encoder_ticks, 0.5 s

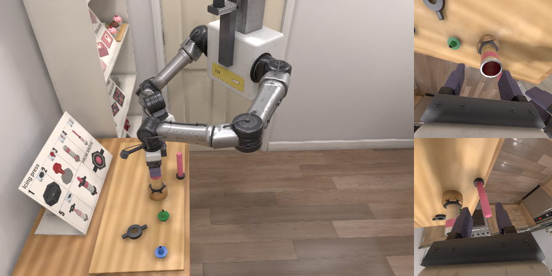R joints 53 12 -55 102 67 -95 -6, 464 55 178, -6 43 -90, -98 17 14, 46. L joints 87 30 -92 82 88 -86 -157, 602 153 193, 0 0 -100, -50 -87 0, 68. Torso joints 412. Base. Camera 991 884 1031, -50 -57 -65, -76 65 1
2646,2183,1422,3208,2806,966,1984,46,3037,2386,998,2986,3045,1073,261,68,412,0,0,2048

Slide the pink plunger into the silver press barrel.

2727,2104,1336,3142,2758,904,2174,46,3000,2439,984,2880,3037,1119,272,68,409,0,0,2048
